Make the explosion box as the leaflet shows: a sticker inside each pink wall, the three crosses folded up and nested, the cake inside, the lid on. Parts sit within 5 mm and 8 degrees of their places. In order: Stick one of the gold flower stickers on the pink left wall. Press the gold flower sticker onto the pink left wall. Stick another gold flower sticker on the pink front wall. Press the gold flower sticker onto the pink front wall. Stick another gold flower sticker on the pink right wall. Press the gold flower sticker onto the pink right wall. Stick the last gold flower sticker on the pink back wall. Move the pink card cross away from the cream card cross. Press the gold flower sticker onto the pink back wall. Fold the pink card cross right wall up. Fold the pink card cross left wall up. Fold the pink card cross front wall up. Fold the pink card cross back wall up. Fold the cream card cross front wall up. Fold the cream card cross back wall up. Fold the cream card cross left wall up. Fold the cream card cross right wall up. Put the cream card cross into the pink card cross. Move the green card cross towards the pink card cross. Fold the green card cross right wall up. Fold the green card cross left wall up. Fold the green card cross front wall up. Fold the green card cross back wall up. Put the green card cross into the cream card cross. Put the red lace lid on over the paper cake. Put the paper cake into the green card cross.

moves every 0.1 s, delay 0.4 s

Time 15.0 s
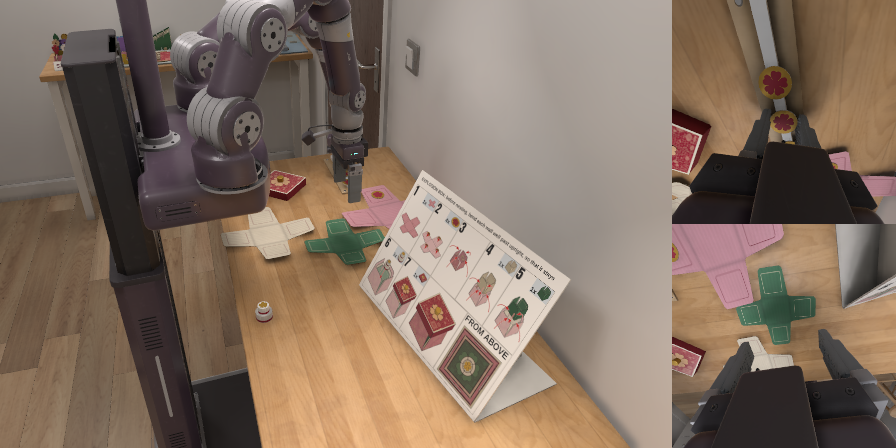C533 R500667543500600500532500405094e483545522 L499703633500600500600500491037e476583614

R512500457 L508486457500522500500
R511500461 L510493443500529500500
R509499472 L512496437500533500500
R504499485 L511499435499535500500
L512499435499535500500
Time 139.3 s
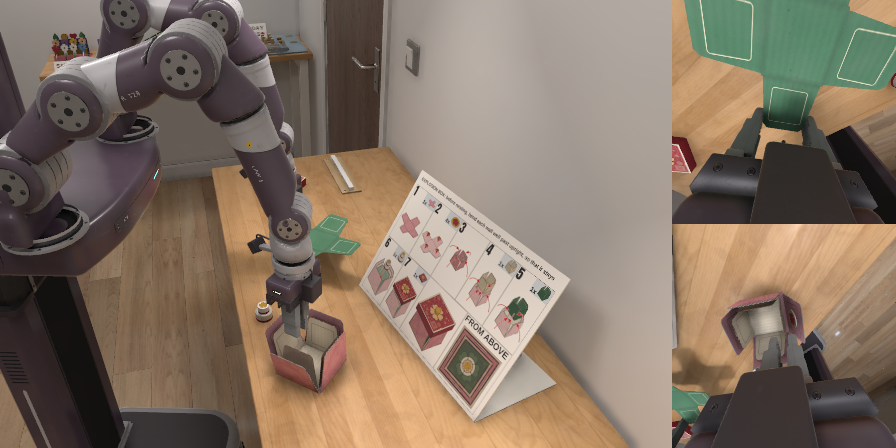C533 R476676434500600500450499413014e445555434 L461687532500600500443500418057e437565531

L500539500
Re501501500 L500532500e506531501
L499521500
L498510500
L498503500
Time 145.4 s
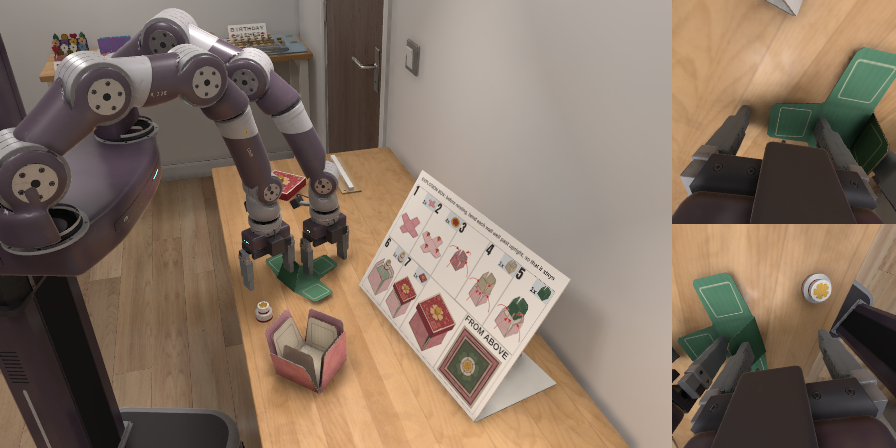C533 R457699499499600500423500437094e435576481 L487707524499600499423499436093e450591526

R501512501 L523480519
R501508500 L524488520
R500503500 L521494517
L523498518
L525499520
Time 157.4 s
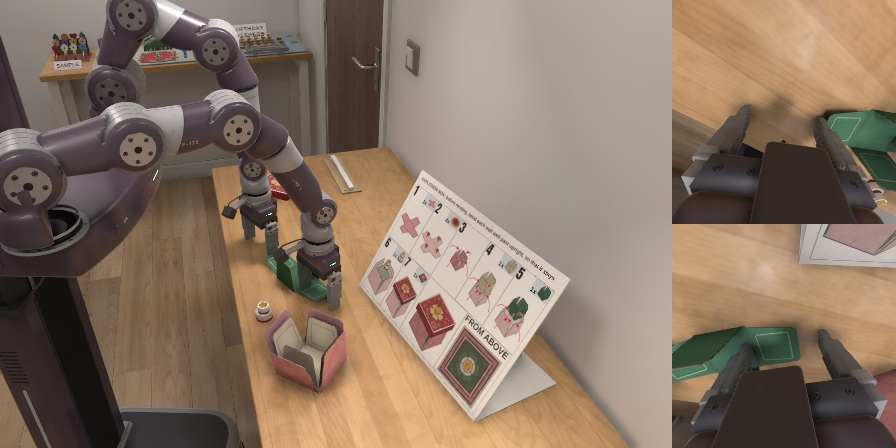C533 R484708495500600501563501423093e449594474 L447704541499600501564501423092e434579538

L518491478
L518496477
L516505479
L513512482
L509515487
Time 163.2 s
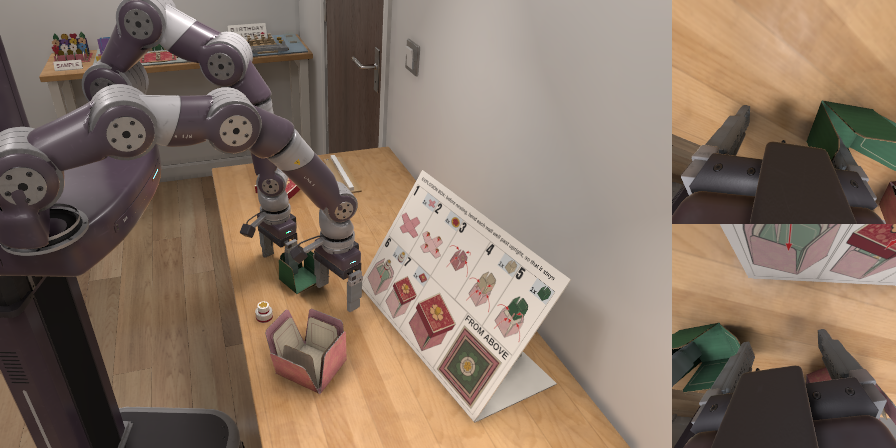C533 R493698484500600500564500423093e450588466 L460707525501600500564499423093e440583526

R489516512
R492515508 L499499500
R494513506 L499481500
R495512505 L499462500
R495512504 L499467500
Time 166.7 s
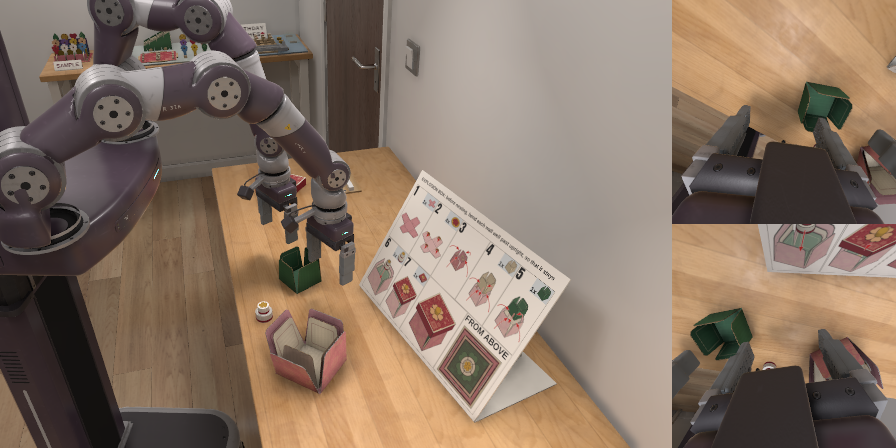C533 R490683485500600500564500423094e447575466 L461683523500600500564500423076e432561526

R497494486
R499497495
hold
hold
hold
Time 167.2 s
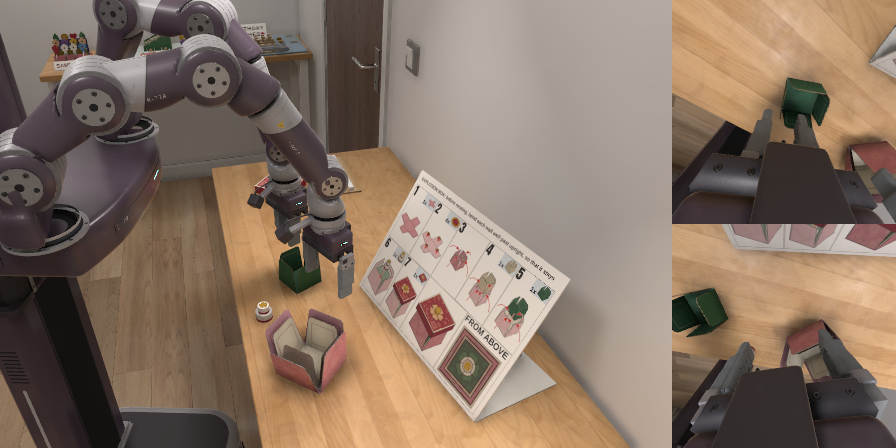C533 R490677468500600501564500423094e446565456 L467683516500600501564501423034e435564521

L499507500
L500516501500501499500
L500522502
R499499500 L500522502
L499517501
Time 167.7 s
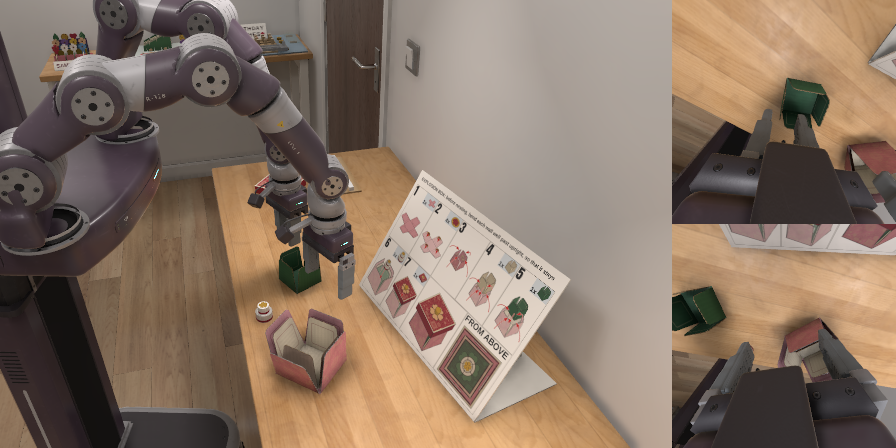C533 R490677468500600500564500423094e446565455 L467683516500600500564500423034e435564521

L499511500
L499505499
hold
hold
hold
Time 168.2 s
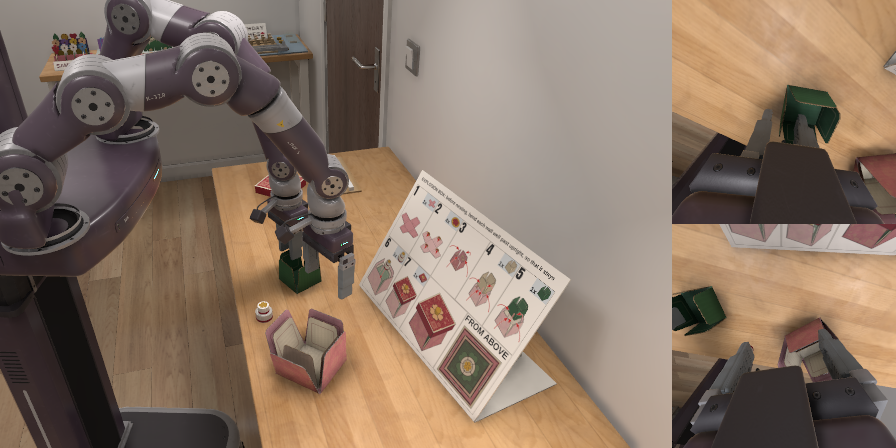C533 R490677468500600500564500423094e446565455 L467693517500600500563500423034e439572521

hold
L499499500
L499499501
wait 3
L499499500500500500466
hold
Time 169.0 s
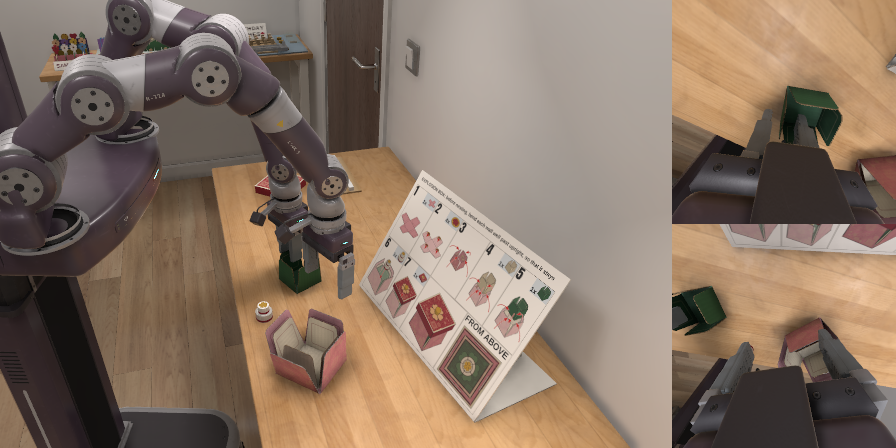C533 R490676468500600500564500423094e446565455 L467694517501600500563500422034e439573521

hold
hold
R497497493500497500500 L499492499
R494494482500493500500 L499480499
R490489466500488500500 L499467497500499500500e485477501
R485485451501482500500e497490485 L500456492500498500500e482469499
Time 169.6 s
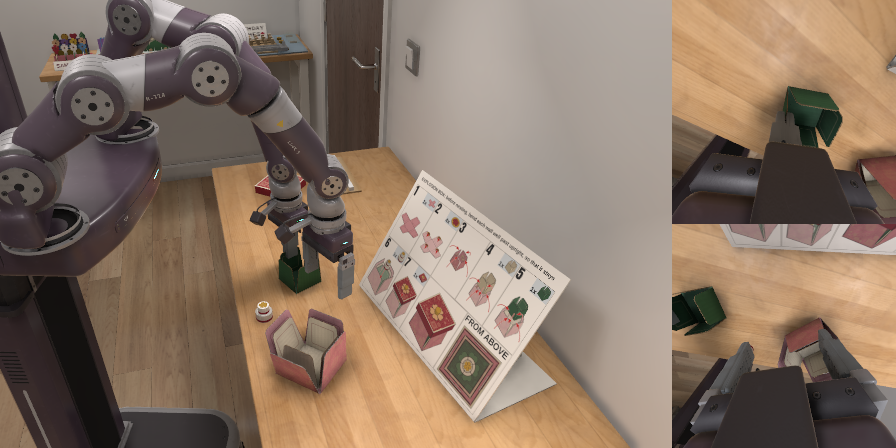C533 R490676468500600500564500423094e446565455 L467694517501600500563500422000e439573521

R482482441501478500500e495491481 L502451480500496500500e482467493
R481481437500477500500e489477462 L505451465500493501500e490481493
R482481436500476500500 L508457451500491501500
R483481438500476500500 L509463443500489500500
R482483438500476500500 L509475438500489500500
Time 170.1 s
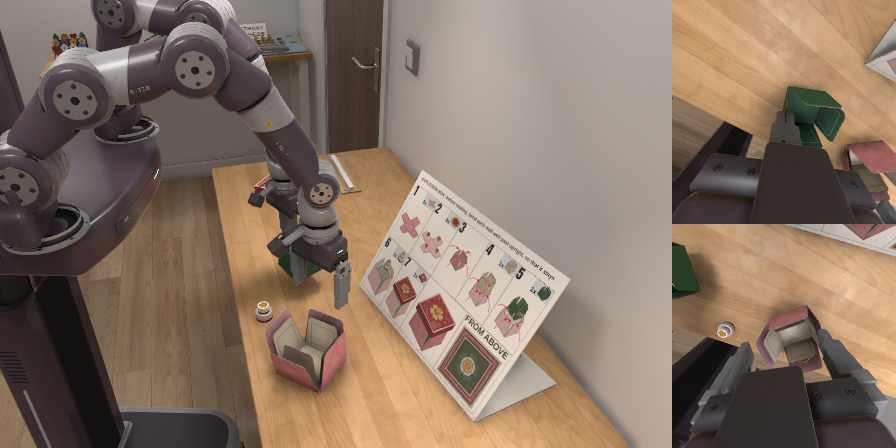C533 R485672452500600500578501438094e444559447 L467679515501600500565499424000e434564521

R482482438499477500500 L510486434499489501500
R484483445499480501500 L509495432499490501500
R487486458499484501500 L510498432499490500500
R492491474499489500500 L509500440499491499500
R496495488 L506500453499493499500
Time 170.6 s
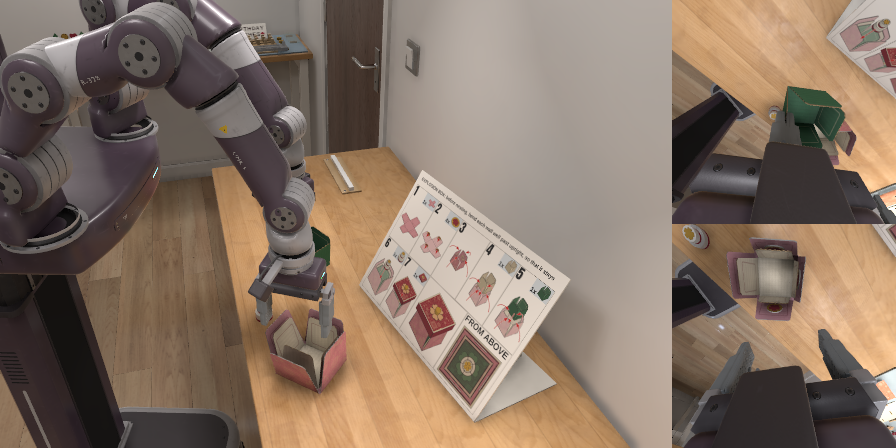C533 R477663420500600501597500476094e437548428 L472661489501600501577500436000e427554510

L503500470498495500500
L502499486
R499499502
hold
hold
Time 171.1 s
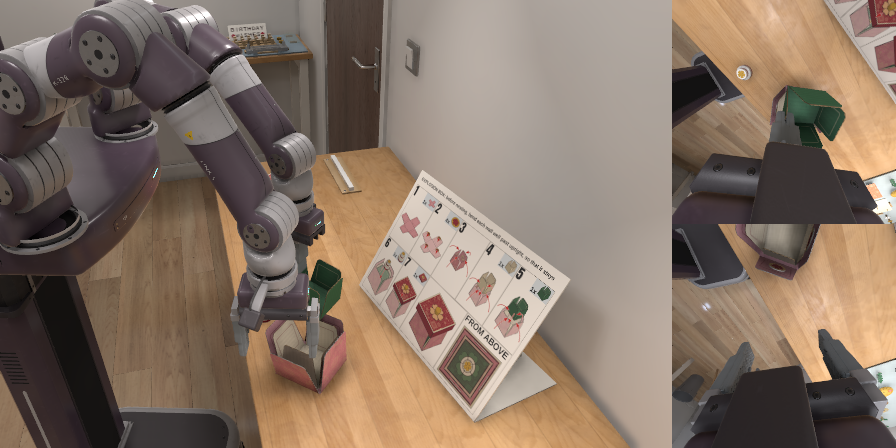C533 R472658404500600501600500496094e432545418 L477661459500600502586500448000e431563493

hold
hold
hold
R499499503 L498499502
hold
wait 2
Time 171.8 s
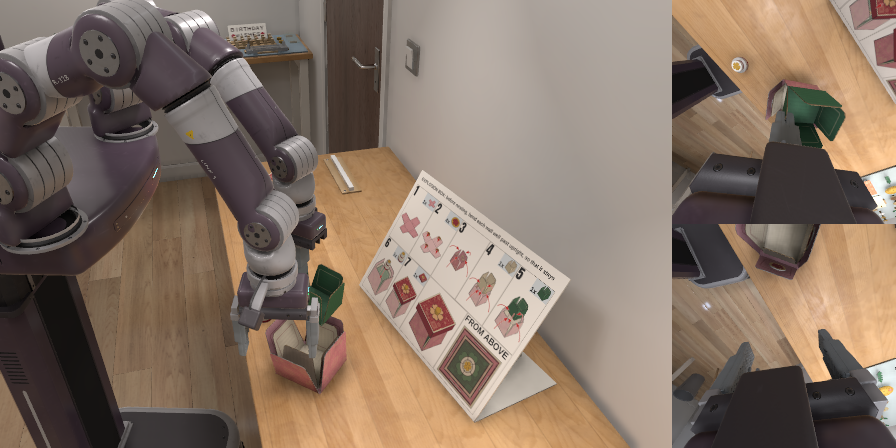C533 R472658404500600500600500496094e432545418 L477661457500600500586500450000e431564491

L494500491
L490502482
L489510480
L491519485500499500500
L494526492
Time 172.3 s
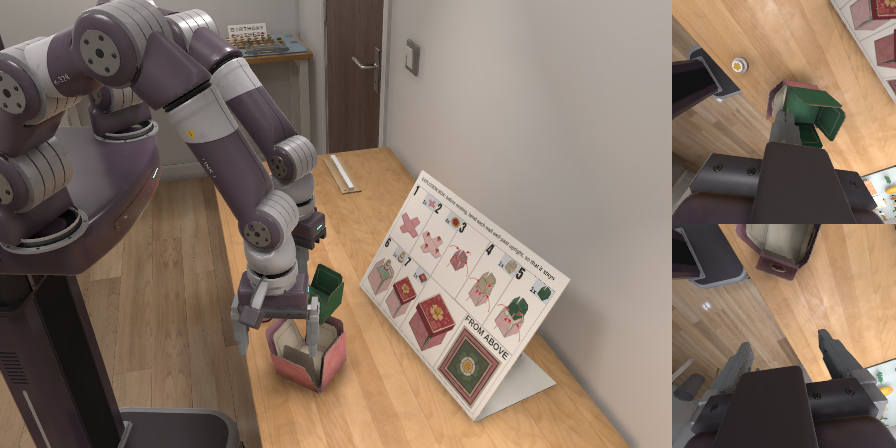C533 R472658404500600500600500496094e432545418 L477661457500600500586500450000e431564491

L498529498
L499531501
L499531502
L499530502
L500528502
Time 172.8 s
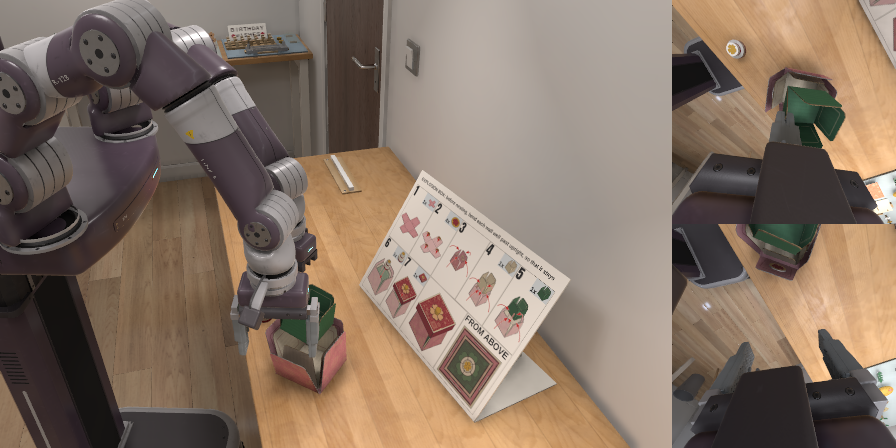C533 R472658404500600500600500496094e432545418 L473670449500600501587500450000e431573485

Re500501500 L501525501e507516495
L502521501
L502515500
L502509500
R499498501
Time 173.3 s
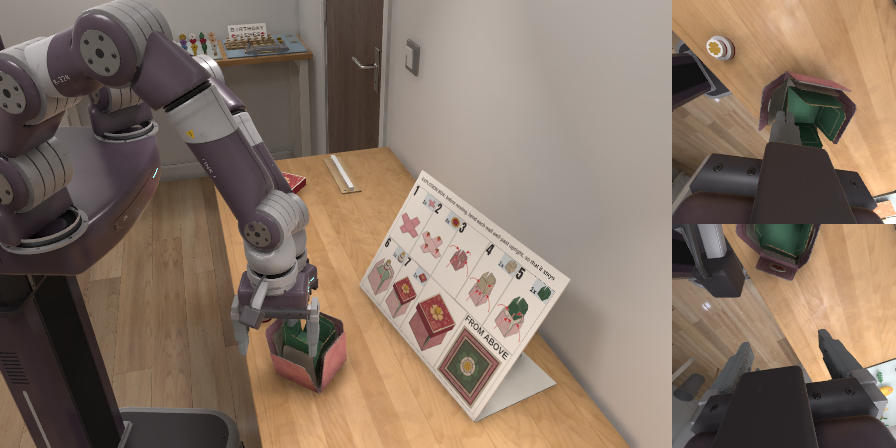C533 R472658404500600500600500496094e432545418 L473684449500600500587501450000e433582483

hold
L499499501
hold
hold
L499502500
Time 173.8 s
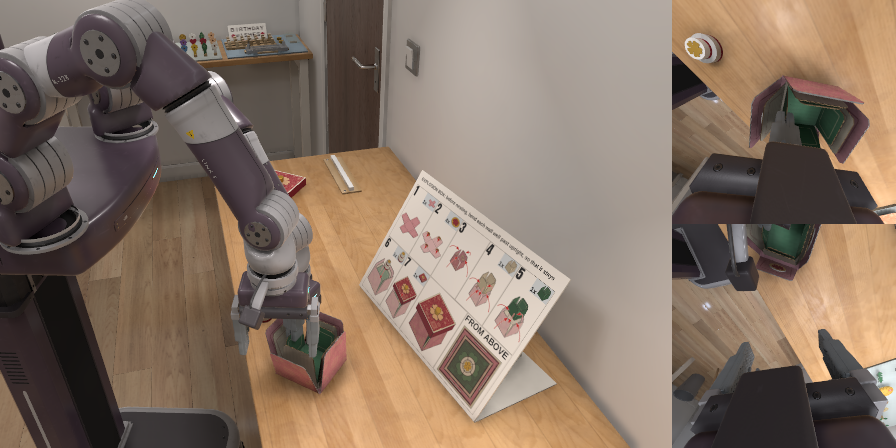C533 R472658404500600500600500496094e431545418 L475692449500600500587500450000e436587482

L500505499500501500500
L500504500
L499501501
L499500501
hold
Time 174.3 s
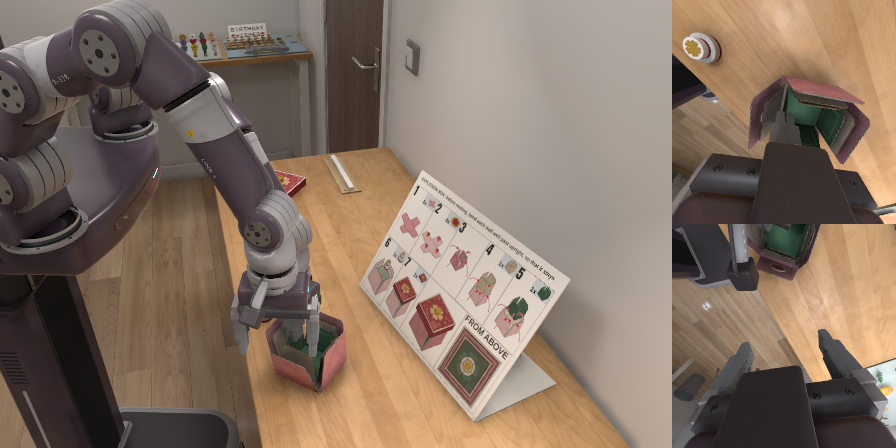C533 R472658404500600500600500496094e431545418 L475693448500600500587500450000e436588482

L499500501500500500513
hold
hold
hold
L499496501
L499484501
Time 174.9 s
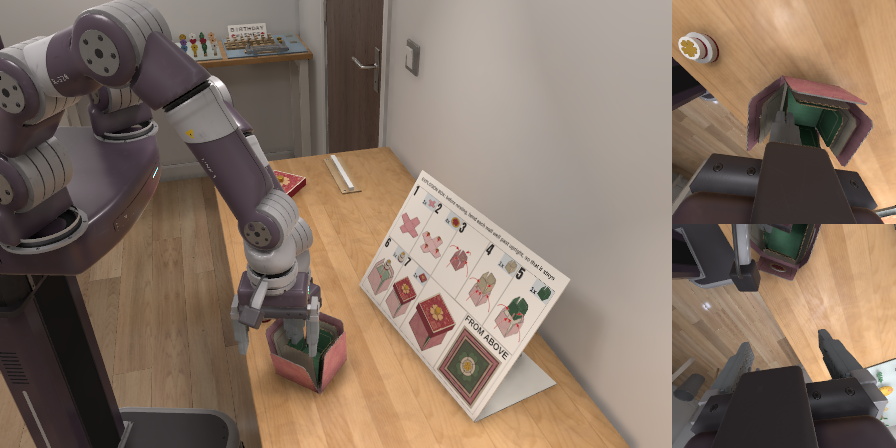C533 R472658404500600500600500496094e431545418 L475694448500600501586500450014e436589481

L499470501
L499461500
L499463501
L499476501
hold
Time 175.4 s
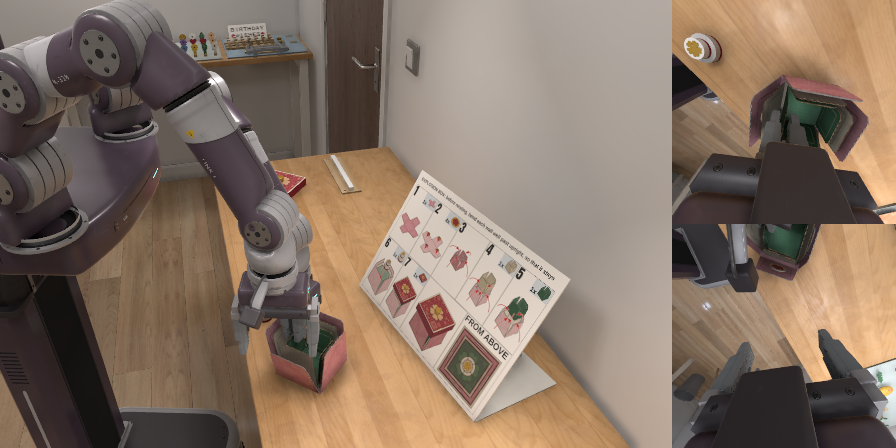C533 R472658404500600500600500496094e431545418 L475690448500600500586500450014e436587482

hold
hold
R504505506500497500500 L499499504500509500540
R509513511500494500500 L499499507500520500540
R517523519500491500500 L500499510500533500540
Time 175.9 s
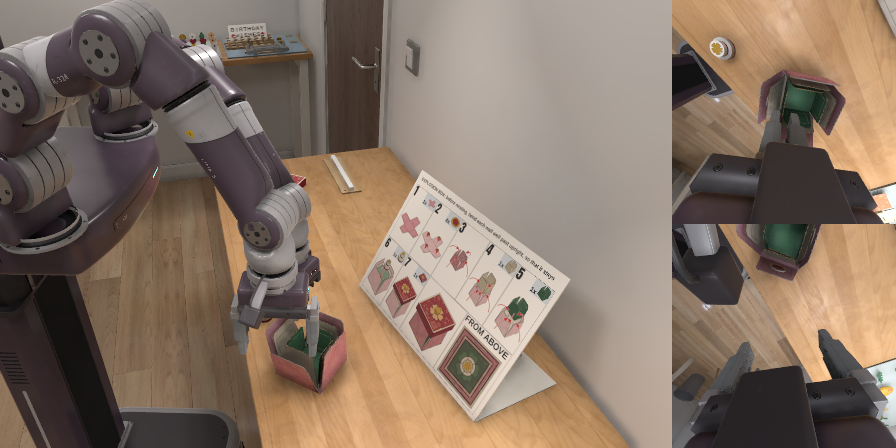C533 R472658404500600500600500496094e432545418 L475678448500600500586500450014e434577483

R524531524500488500500 L501499512500541500540
R527535527500486500500 L501500514500545500500
R526535527500486499500 L500500514500547500500
R520527522500488499500 L499499514500547500500
R512518515500492499500 L499499513500547500500
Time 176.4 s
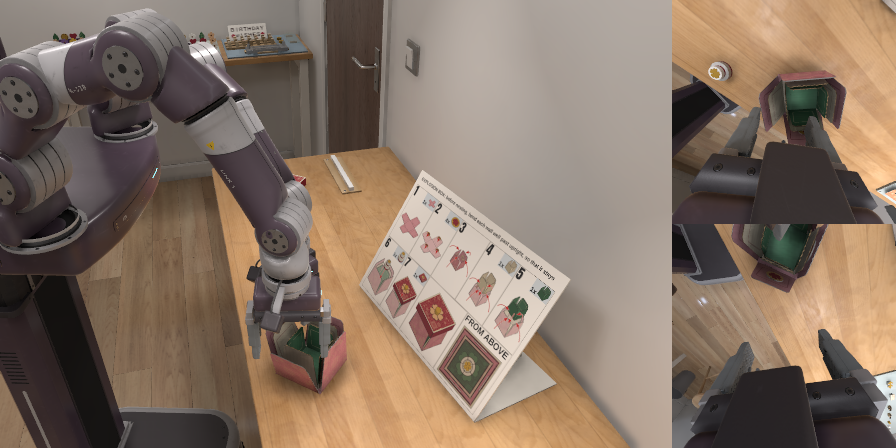C533 R478665410499600500600501506094e436549420 L475678451500600500565500424080e434576484

R506508508500496498500 L499499513500546500500
L500500514500546500500
L500500514500546500500
R499499501500500500500 L500500513500546500500
L500500514501547500500
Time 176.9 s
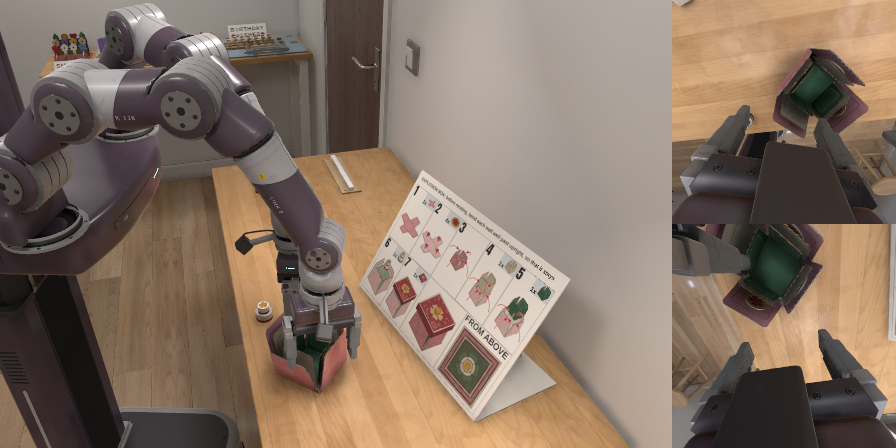C533 R488680420499600500597501525094e447565426 L475678457500600500486500401094e435573488

L500500514501545500500
L500499511500537500500
L500499508500526500500
L499499505500514500500
L499499502500506500500
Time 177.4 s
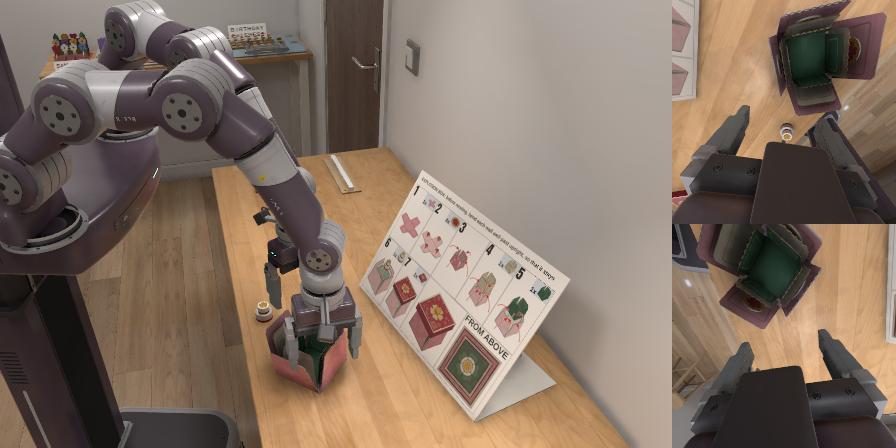C533 R489680420500600500597500526094e448565426 L476679464500600500417500444094e436571491

hold
hold
hold
R498508499 L499509501500500499500
R496518499500501499500 L499519500
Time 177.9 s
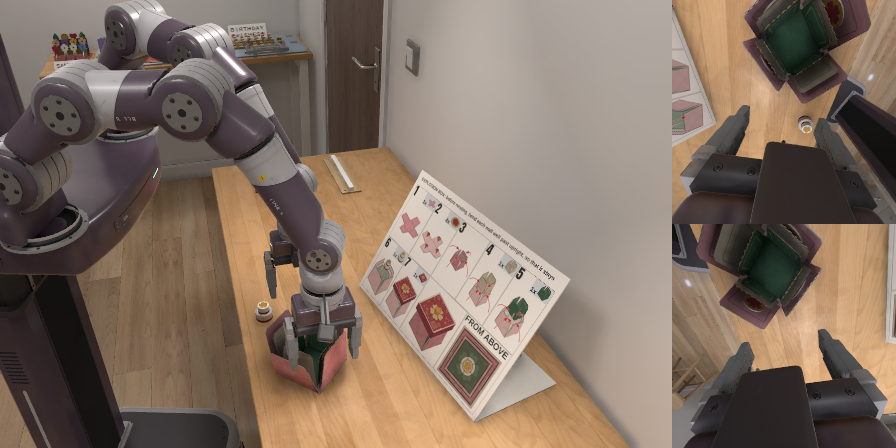C533 R489680420500600500597500526094e447565426 L476679467499600500403499475094e436570493

R495525502 L500525496
R496524508 L502524492
R495516516 L503516485
R494506522 L504507480
R494500521 L503500481
R495499515 L502499487
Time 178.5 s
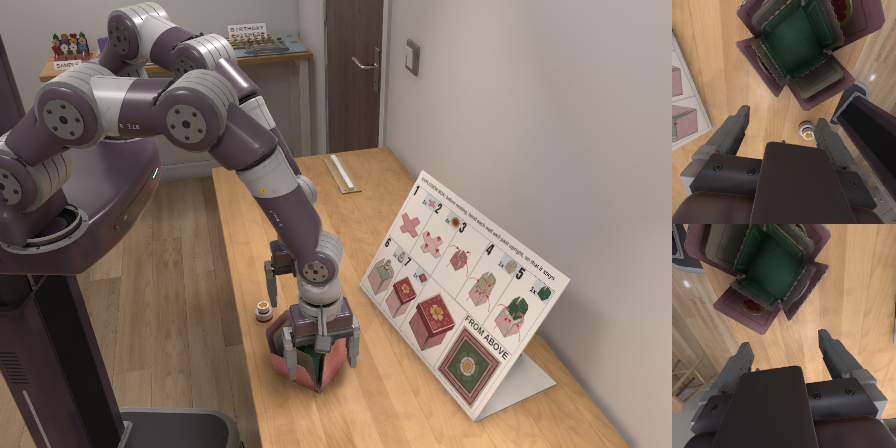C533 R488686420500600500597500525094e449570426 L476685466500600500403500475094e438576491

R497499508
L500499498
hold
hold
R499499501500500500460 L499499501500501500460
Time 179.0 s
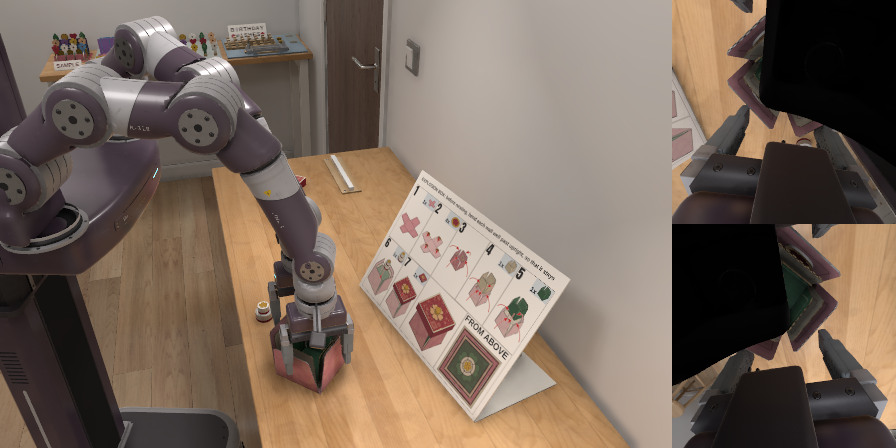C533 R485691429500600500597500525094e450572431 L478690458500600500403500475094e438583486

R499498501500500500460 L499499501500501500460
R499498501500500500460 L499499501500500500460
R499498501500500500481
R499499501
L499499501500500499497
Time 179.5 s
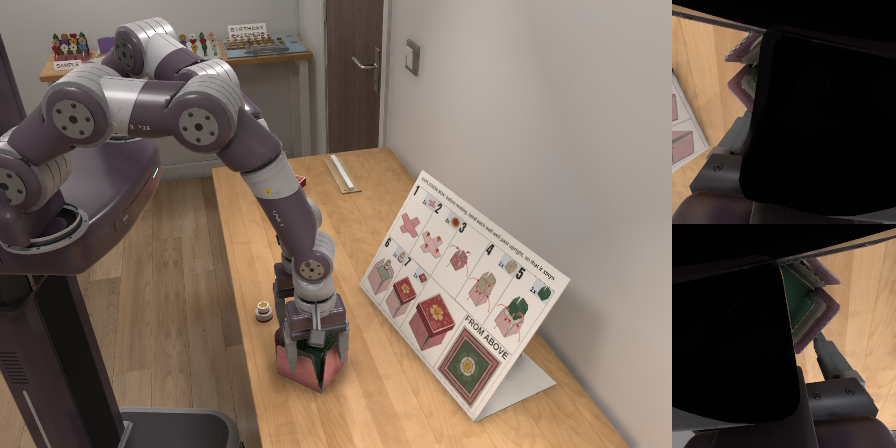C533 R485691429500600500597500525064e450572431 L479690457500600500403500475061e438584486

hold
hold
hold
hold
R499498501 L500498501
